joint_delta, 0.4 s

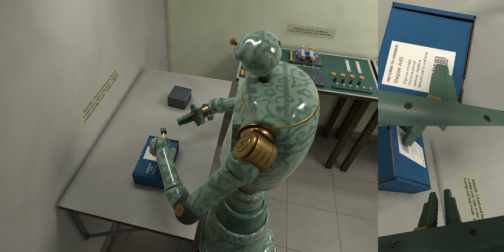R joints -24 30 -12 127 57 -16 -113, 365 -169 155, 81 56 -18, 21 0 98, 12. L joints 39 25 -60 102 77 -81 -11, 405 -5 88, 11 -50 -86, -99 2 -14, 0. Torso joints 409. Base. Camera 123 811 1145, 14 -69 -71, -98 -20 1

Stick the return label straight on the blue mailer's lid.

R500502499499501504498528 L520552529548569461511540 B500500500
